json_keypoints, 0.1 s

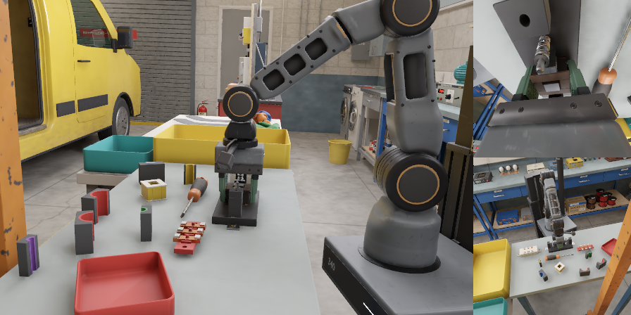R 382 -84 32, 0 0 -100, 97 -25 0, 49. Base. Camera 535 723 298, -17 -96 -22, -98 17 4
{"arm": {"points": [382.6, -84.2, 152.4, 348.5, -75.7, 32.6, 415.8, -92.8, 32.3]}, "base": [0.0, 0.0, 0.000]}

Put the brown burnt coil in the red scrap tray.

{"arm": {"points": [382.6, -84.1, 157.4, 352.4, -76.6, 37.5, 411.9, -91.8, 37.2]}}
